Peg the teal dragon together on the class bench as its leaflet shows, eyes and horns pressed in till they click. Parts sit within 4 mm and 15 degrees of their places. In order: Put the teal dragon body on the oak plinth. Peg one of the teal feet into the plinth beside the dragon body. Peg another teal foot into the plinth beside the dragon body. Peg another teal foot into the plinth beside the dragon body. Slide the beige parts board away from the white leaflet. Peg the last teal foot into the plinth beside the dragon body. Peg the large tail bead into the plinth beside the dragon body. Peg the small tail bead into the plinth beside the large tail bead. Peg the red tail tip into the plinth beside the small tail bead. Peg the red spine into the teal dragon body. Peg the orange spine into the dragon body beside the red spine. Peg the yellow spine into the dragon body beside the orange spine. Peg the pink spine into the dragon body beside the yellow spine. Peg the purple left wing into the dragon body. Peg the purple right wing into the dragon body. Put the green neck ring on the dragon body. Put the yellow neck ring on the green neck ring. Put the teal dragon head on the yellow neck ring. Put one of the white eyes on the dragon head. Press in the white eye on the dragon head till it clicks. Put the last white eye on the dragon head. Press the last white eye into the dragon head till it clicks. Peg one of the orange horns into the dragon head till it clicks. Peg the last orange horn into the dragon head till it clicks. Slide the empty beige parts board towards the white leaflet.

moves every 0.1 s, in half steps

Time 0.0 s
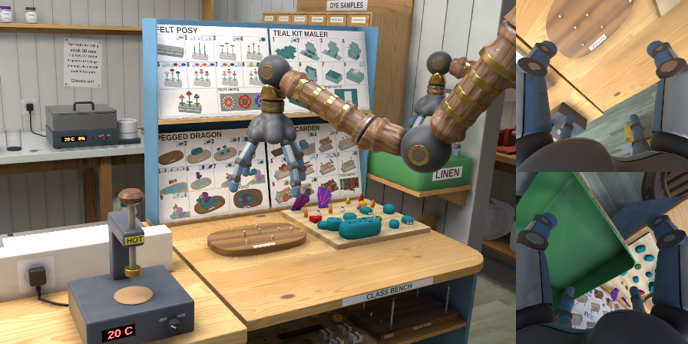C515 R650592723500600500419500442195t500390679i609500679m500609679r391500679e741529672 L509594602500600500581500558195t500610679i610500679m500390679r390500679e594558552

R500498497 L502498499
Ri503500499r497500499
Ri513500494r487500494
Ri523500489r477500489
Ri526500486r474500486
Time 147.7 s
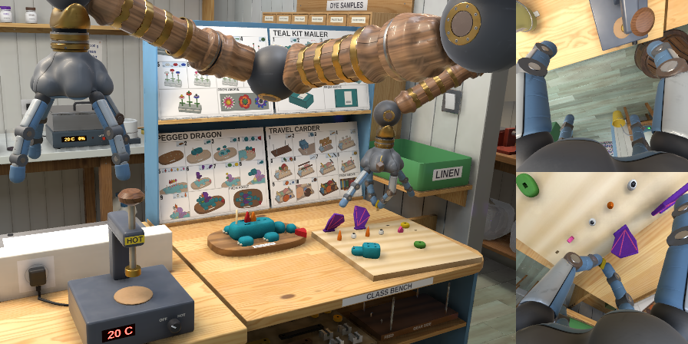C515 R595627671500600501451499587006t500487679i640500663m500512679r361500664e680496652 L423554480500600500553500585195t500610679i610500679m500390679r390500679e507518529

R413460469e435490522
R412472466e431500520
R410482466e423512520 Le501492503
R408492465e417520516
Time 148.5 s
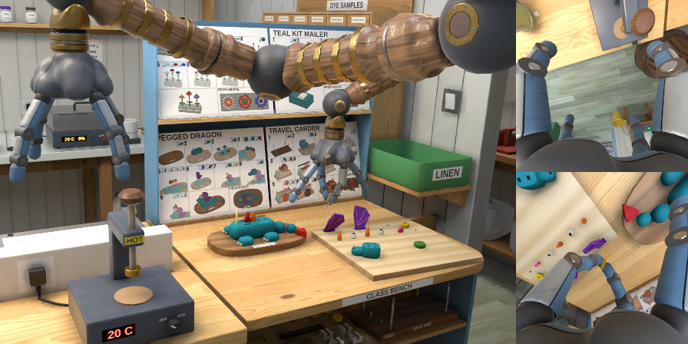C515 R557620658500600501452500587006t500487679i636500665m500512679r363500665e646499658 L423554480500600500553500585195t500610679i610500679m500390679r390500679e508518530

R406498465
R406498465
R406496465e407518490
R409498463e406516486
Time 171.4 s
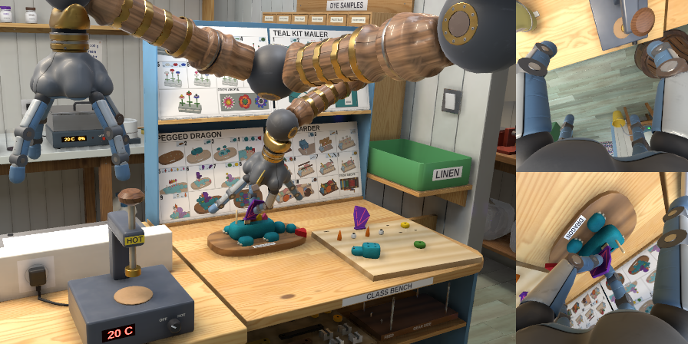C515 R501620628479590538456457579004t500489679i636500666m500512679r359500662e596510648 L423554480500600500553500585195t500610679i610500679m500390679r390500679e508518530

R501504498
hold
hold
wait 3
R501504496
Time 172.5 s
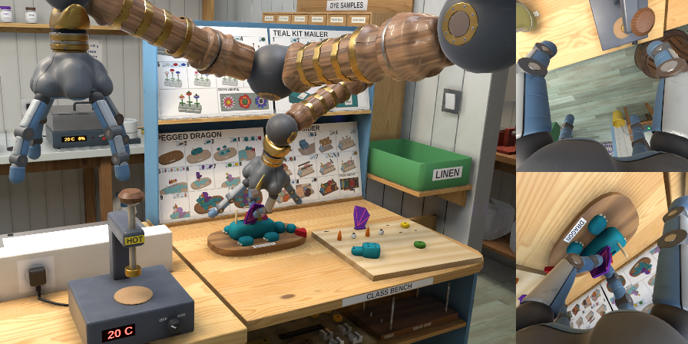C515 R500624628479590538456457579003t500489679i636500666m500512679r359500662e596512647 L423554480500600500553500585195t500610679i610500679m500390679r390500679e508518530

hold
hold
R503500499i502500498m500499499
Rt500499500i501500500m500499500
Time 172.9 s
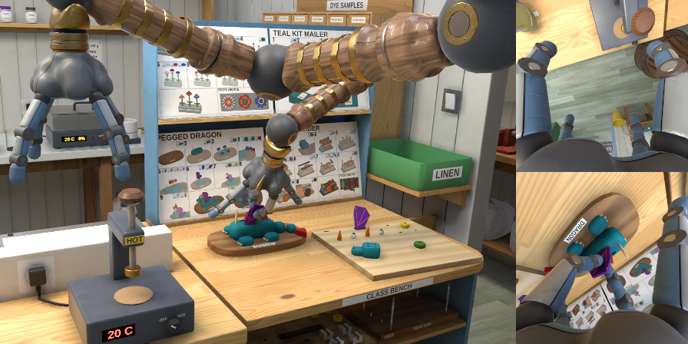C515 R501624628479590538456457579003t500489679i635500667m500512679r359500662e596512647 L423554480500600500553500585195t500610679i610500679m500390679r390500679e508518530

Rm500501500
Rt500498500m500502500
Rt500498500i501500500m500503500
R501494496t500497500m500504500e492496498
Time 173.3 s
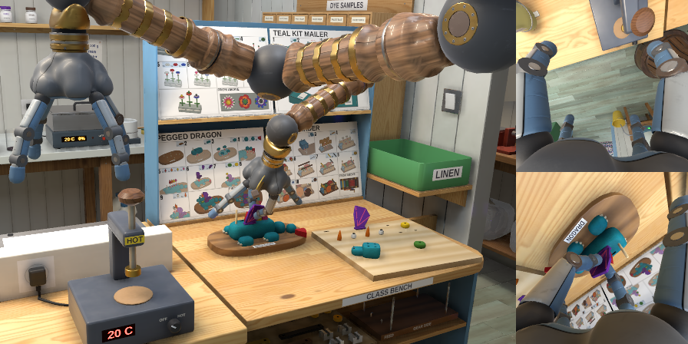C515 R501624628479590538456457579008t500487679i637500665m500514679r359500662e596512647 L423554480500600500553500585195t500610679i610500679m500390679r390500679e508518530

R505476489i502500498r499500499e494484500
R512456483t500498500i505500496r497500497e499474504
R522440482498500499500t500496500m500503500r496500496e510466509
R535436488495500496500i509500492e526460517
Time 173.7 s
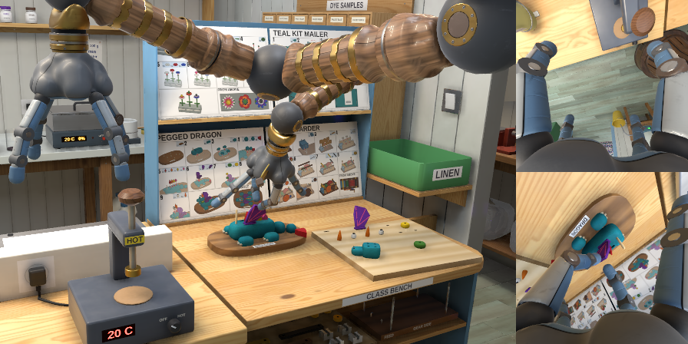C515 R504614625479590537456457579015t500483679i640500663m500517679r360500663e598506649 L423554480500600500553500585195t500610679i610500679m500390679r390500679e508518530

R557454518486502491500i505500495e557464526
R578480547478502489500i505500496e583478530
R588494561474502488500i503500497e597480530
R589498565473504487500i506500494e595486523
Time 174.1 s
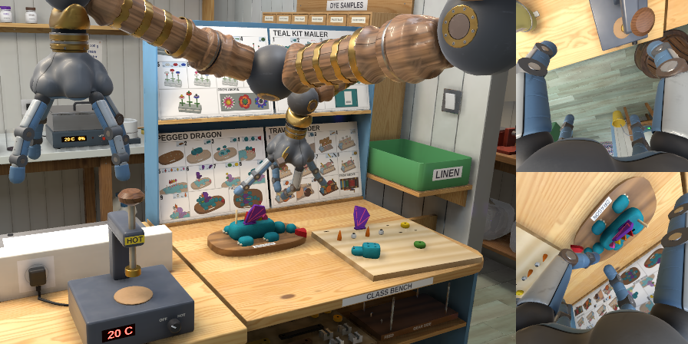C515 R521610634487597523454474585018t500481679i641500662m500518679r360500662e615499656 L423554480500600500553500585195t500610679i610500679m500390679r390500679e508518530

R587498565473504485500i505500496e589490517
R587498563473502485500i503500497e584496511
R588498561473502485500i503500497e577500507
R587498563474504488500i505500496e572502504
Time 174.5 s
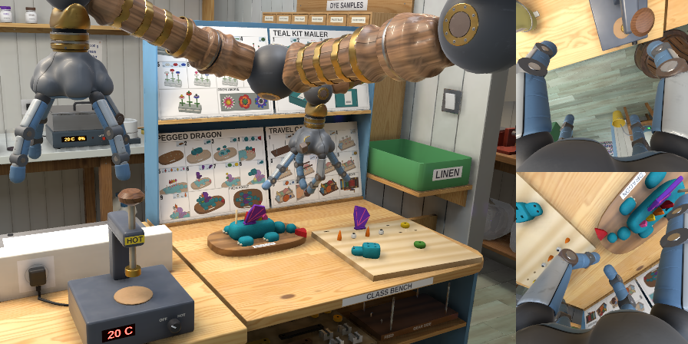C515 R541610648497600503455496589018t500481679i639500663m500518679r360500662e636497659 L423554480500600500553500585195t500610679i610500679m500390679r390500679e508518530

R585500562474504488500i503500497e563508501
R585500562475504486500i503500497
R586508560473504485500i505500496
R584520560473502485500i505500496e526532496
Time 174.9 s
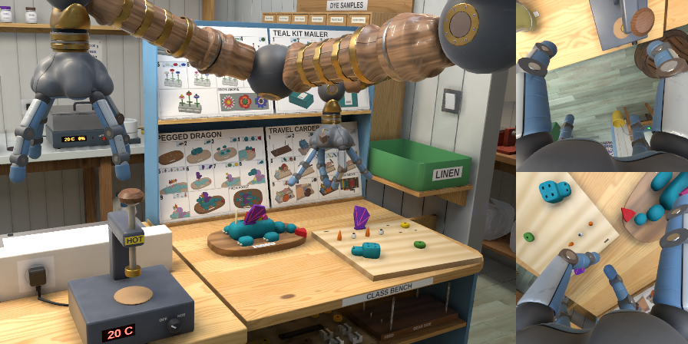C515 R560611661506598482458519589018t500481679i640500663m500518679r360500662e650500658 L423554480500600500553500585195t500610679i610500679m500390679r390500679e508518530

R579534556475502486500i505500496e508538496
R574546552477502487500i505500496e490548497
R564548545479502487500
R554540536483502488500
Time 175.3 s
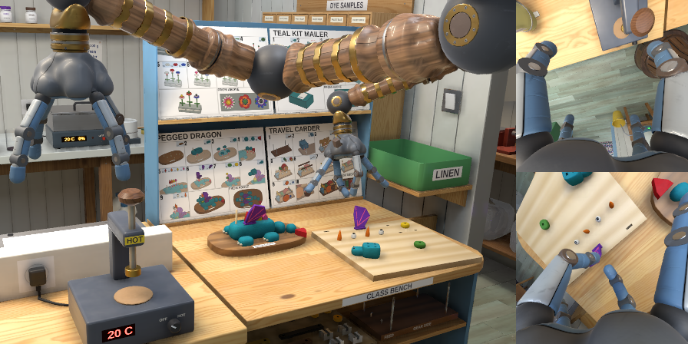C515 R574620671513593466461536585018t500481679i644500659m500518679r360500662e652509657 L423554480500600500553500585195t500610679i610500679m500390679r390500679e508518529

R540530525488502490500
R528520517494502494500
R515510507497500497500
hold
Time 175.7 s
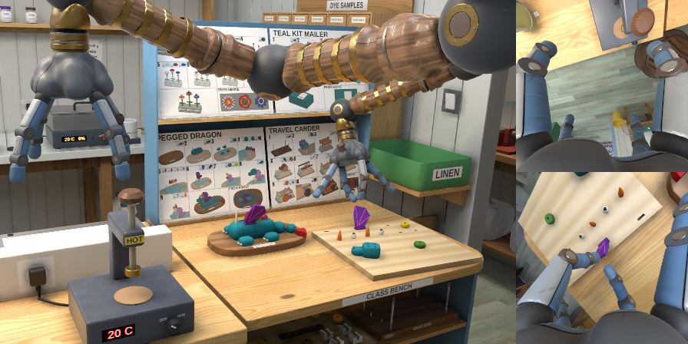C515 R581625676517589459463545582018t500481679i644500659m500518679r360500662e650515656 L423554480500600500553500585195t500610679i610500679m500390679r390500679e508518529

hold
hold
R501498498
hold
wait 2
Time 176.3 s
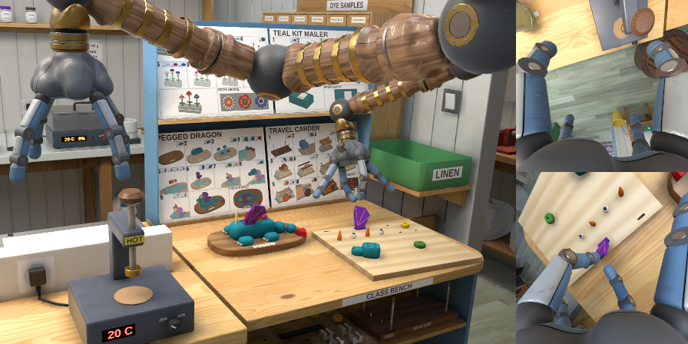C515 R581625676517590459463544582018t500481679i644500659m500518679r360500662e650515656 L423554480500600500553500585195t500610679i610500679m500390679r390500679e508518530

R505514491
R507530483500502500500e490518497
R508540480
R508538480t500503500m500497500r494500495
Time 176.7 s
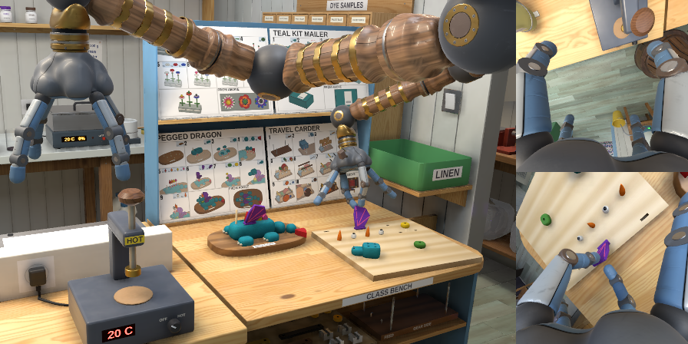C515 R582631673517589459464545582018t500481679i644500659m500518679r360500662e650518656 L423554480500600500553500585195t500610679i610500679m500390679r390500679e508518529

R508534480500500500500t500505500m500495500
R507524483m500495500
R505512491t500505500m500494500
Rt500505500m500494500
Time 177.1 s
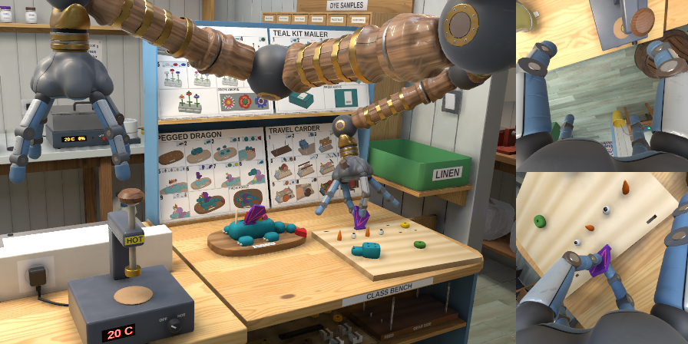C515 R583637670517589459464545582008t500486679i644500659m500514679r355500658e651522655 L423554480500600500553500585195t500610679i610500679m500390679r390500679e508518529

Rt500499500m500494500
Rt500499499m500494499
Rt500503498i500500499m500496497r501500501
Rt500505498i499500501m500498497r502500502
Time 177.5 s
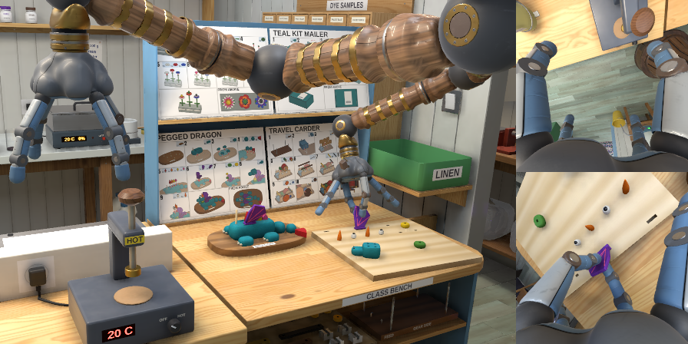C515 R583637671517589459464545582004t500485679i644500660m500509679r355500658e651522655 L423554480500600500553500585195t500610679i610500679m500390679r390500679e508518529

Ri498500501r503500503
Rt500504499r503500503
R501494496i499500500m500497499
R501476498i496500503
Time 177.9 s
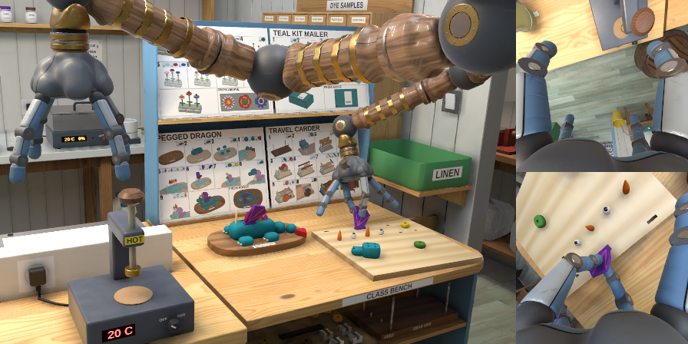C515 R583637670517589459464545582004t500488679i641500662m500511679r358500662e651521655 L423554480500600500553500585195t500610679i610500679m500390679r390500679e508518529

R499456497e498474506
R486436491e493464508
R471426487e487462509
R457420484e472462510
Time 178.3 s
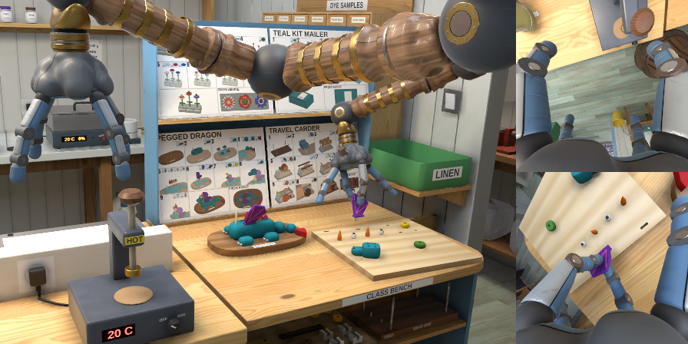C515 R581627670517590459464544582003t500488679i637500665m500511680r360500663e652513656 L423554480500600500553500585195t500610679i610500679m500390679r390500679e508518529

R445416481500498500500
R439418479
R436426478500498500500
R427440473e434478505
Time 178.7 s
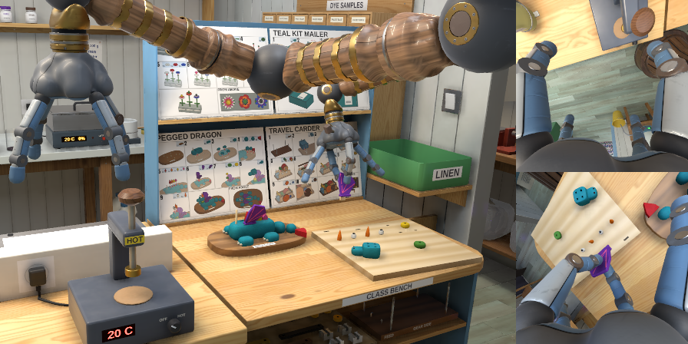C515 R567607666518590460463544582003t500488679i637500665m500511680r360500663e645505658 L423554480500600500553500585195t500610679i610500679m500390679r390500679e508518529

R415458471500498500500e418486502
R407478469500496500500e407502496
R403492468e402512491
R403496468500498500500
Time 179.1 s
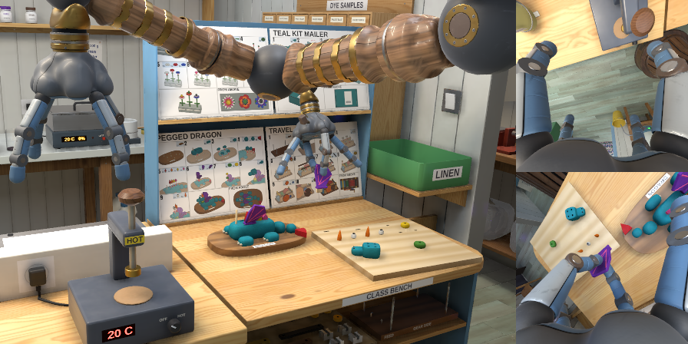C515 R549602660519590460462544581003t500488679i637500665m500511680r360500663e628503658 L423554480500600500553500585195t500610679i610500679m500390679r390500679e508518530

R405498469502498501500
R406498467m500495497r499500499
R406498467501498503500e398514471
R403498468503496503500e396510464
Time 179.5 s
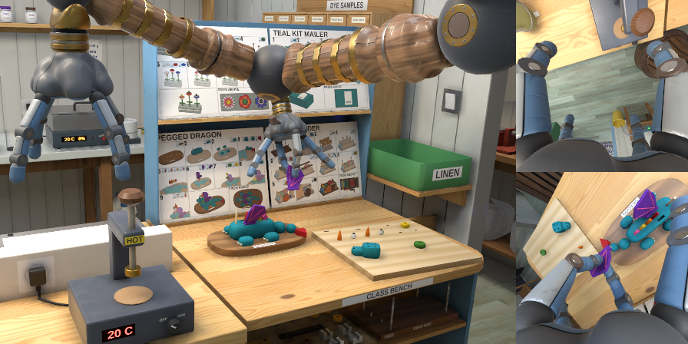C515 R527602654520590461461544581003t500488679i637500665m500511679r361500663e607506653 L423554480500600500553500585195t500610679i610500679m500390679r390500679e508518530

R403498468e390514457
R404498466502498501500e391518447
R406502467502498501500e392522437
R413518471e389530426
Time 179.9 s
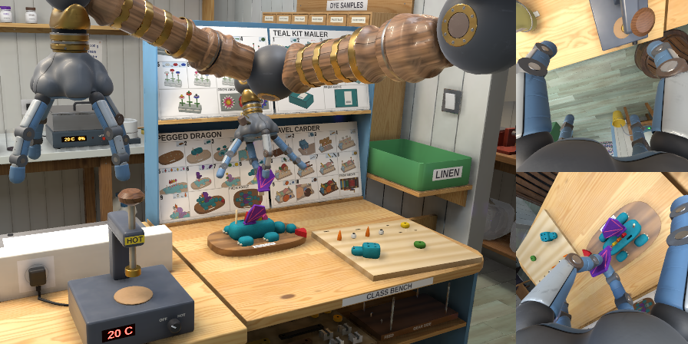C515 R503602647520590462459543580003t500488679i637500665m500510679r362500664e585508642 L423554480500600500553500585195t500610679i610500679m500390679r390500679e508518530

R426536475503498503500
R457554483
R488562492504498501500
R504554499
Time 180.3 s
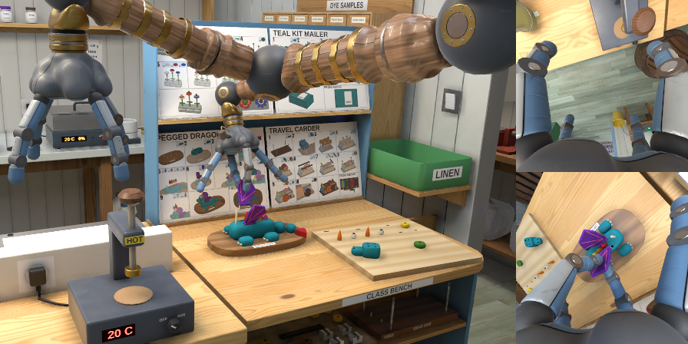C515 R491613643521590463458543580003t500488679i637500665m500510679r362500664e570517630 L423554480500600500553500585195t500610679i610500679m500390679r390500679e508518530

R506536500
R505518497
hold
hold
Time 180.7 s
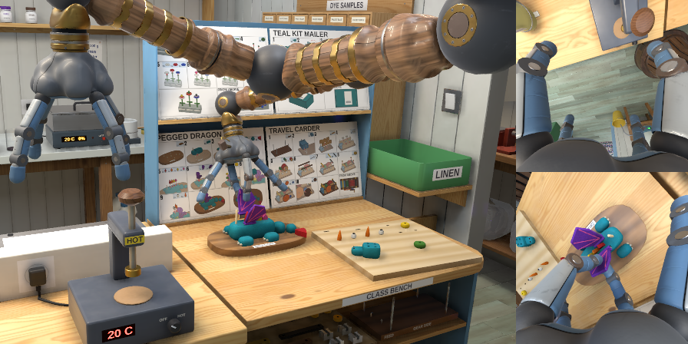C515 R492619644520591463457542580003t500488679i637500665m500510679r362500664e568521627 L423554480500600500553500585195t500610679i610500679m500390679r390500679e508518530

hold
hold
hold
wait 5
R506496494
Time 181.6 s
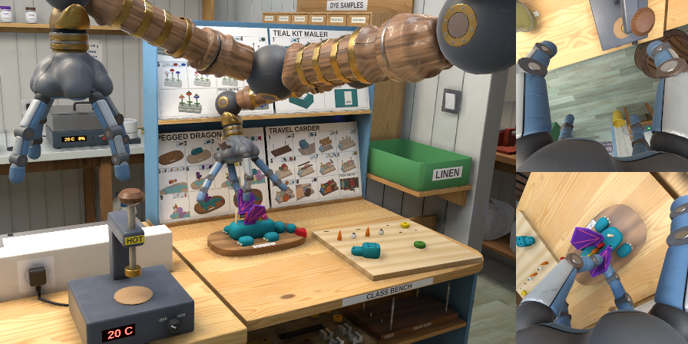C515 R492619644520591464457542580003t500488679i637500665m500510679r362500664e569521628 L423554480500600500553500585195t500610679i610500679m500390679r390500679e508518530

hold
R506496495
hold
hold
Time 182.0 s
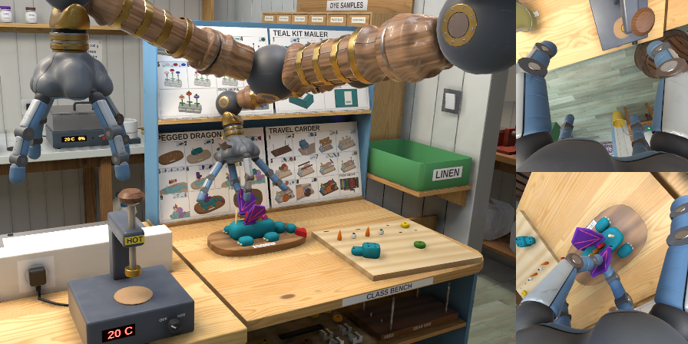C515 R492618644520591464457542580003t500488679i637500665m500510679r362500664e569520628 L423554480500600500553500585195t500610679i610500679m500390679r390500679e508518530

R506500495494500500500
R508506496490502499500
R508508494m500497499
R506504494
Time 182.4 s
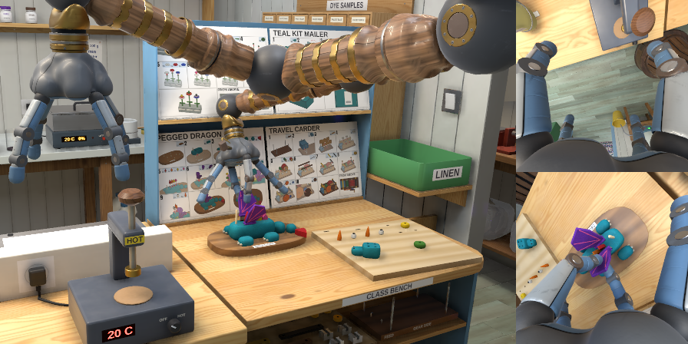C515 R492620644520589459458546578003t500488679i637500665m500511679r362500664e566523624 L423554480500600500553500585195t500610679i610500679m500390679r390500679e508518530

R508502496
R508502494
R506500494
hold
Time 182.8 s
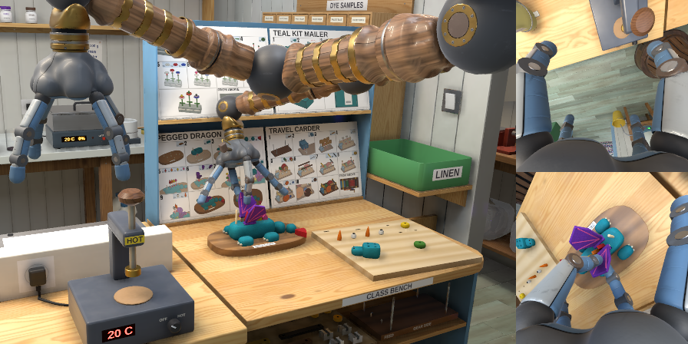C515 R492621644520589459458546579003t500488679i637500665m500511679r362500664e565524623 L423554480500600500553500585195t500610679i610500679m500390679r390500679e508518530

hold
hold
hold
hold
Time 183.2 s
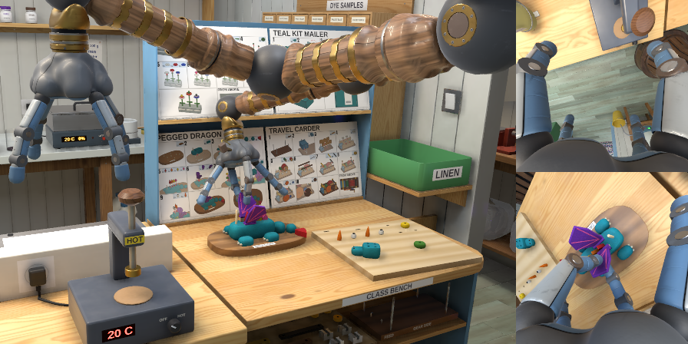C515 R492621644520589459458546579003t500488679i637500665m500511680r362500664e565524623 L423554480500600500553500585195t500610679i610500679m500390679r390500679e508518530

hold
R509496492
hold
hold
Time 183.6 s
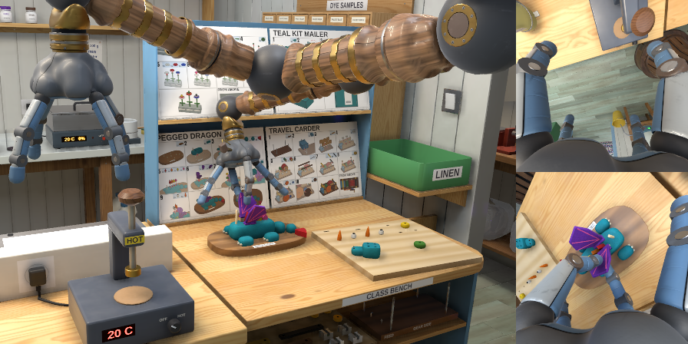C515 R492621644520589459458546579003t500488679i637500665m500511680r362500664e566524624 L423554480500600500553500585195t500610679i610500679m500390679r390500679e508518530

R508496494
Rm500496498
hold
hold
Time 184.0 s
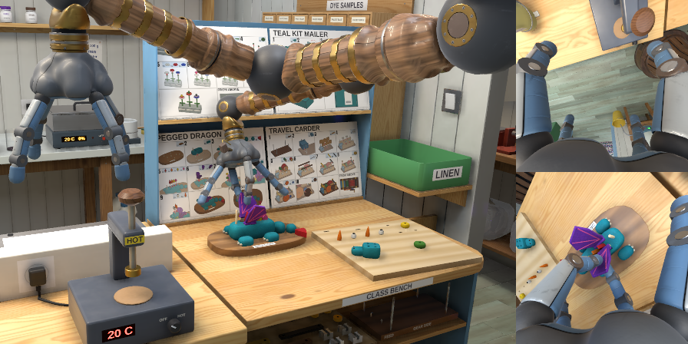C515 R493621643520589459458546579003t500488679i637500665m500511679r362500664e566524624 L423554480500600500553500585195t500610679i610500679m500390679r390500679e508518530

hold
R506494494
R506488494
R508482494
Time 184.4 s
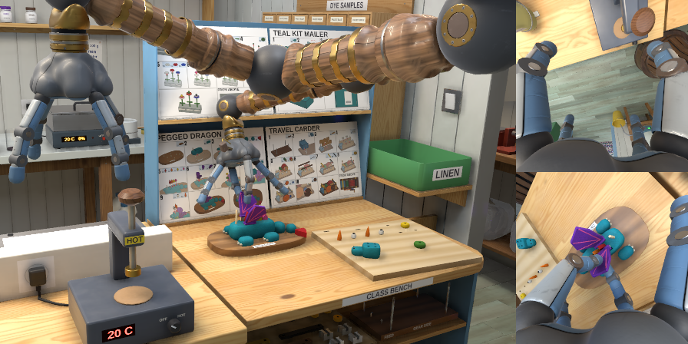C515 R493620643520589459458546579003t500488679i637500665m500511679r362500664e567523625 L423554480500600500553500585195t500610679i610500679m500390679r390500679e508518530

R508484494
hold
hold
hold
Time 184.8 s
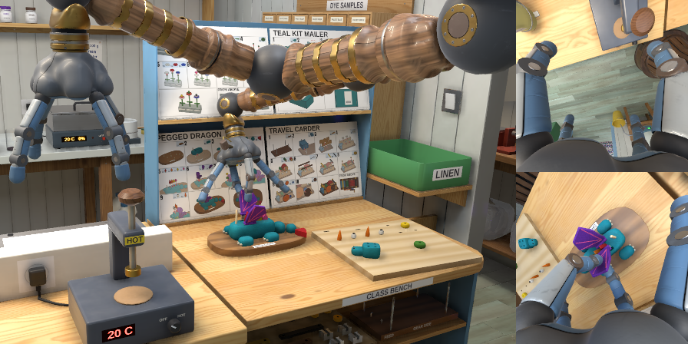C515 R493619643520589459458546579003t500488679i637500665m500511679r362500664e568522627 L423554480500600500553500585195t500610679i610500679m500390679r390500679e508518530

hold
hold
hold
hold
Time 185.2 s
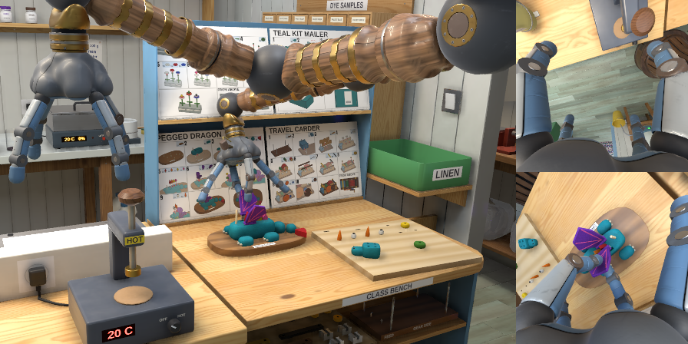C515 R493619643520589459458546579003t500488679i637500665m500511679r362500664e568522627 L423554480500600500553500585195t500610679i610500679m500390679r390500679e508518530

hold
hold
hold
hold
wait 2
